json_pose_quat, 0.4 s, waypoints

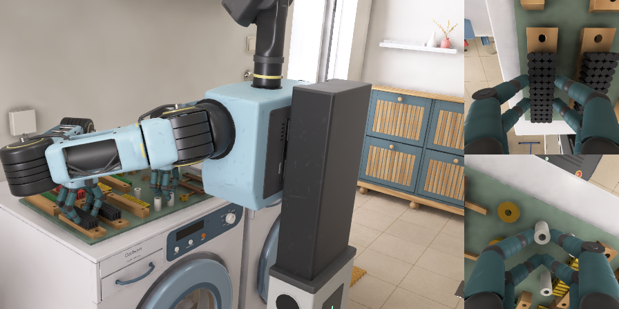R 409 -51 892, 0 0 -100, -38 93 0, 13, tips 19 -14 130, 19 15 130, -19 6 127, -19 -6 127. L 458 199 894, -1 0 -100, -5 -100 0, 28, tips 19 22 130, 19 -22 131, -19 -22 131, -19 22 131. Base. Camera -473 835 1420, 56 -77 -30, -80 -60 6
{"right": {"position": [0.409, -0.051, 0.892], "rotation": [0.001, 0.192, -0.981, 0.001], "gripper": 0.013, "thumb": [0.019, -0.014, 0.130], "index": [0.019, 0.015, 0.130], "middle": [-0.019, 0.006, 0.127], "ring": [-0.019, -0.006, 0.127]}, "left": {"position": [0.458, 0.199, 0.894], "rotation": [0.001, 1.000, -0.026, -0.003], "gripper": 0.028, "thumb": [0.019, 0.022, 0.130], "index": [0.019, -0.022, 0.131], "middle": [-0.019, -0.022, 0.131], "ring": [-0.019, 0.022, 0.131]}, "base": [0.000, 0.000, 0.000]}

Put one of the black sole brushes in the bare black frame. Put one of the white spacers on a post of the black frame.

{"right": {"position": [0.408, -0.052, 0.933], "gripper": 0.000, "thumb": [0.019, -0.001, 0.125], "index": [0.019, -0.007, 0.121], "middle": [-0.019, -0.006, 0.121], "ring": [-0.019, 0.006, 0.121]}, "left": {"position": [0.458, 0.199, 0.935], "gripper": 0.014, "thumb": [0.019, 0.009, 0.126], "index": [0.019, 0.000, 0.122], "middle": [-0.019, 0.000, 0.122], "ring": [-0.019, 0.000, 0.122]}}
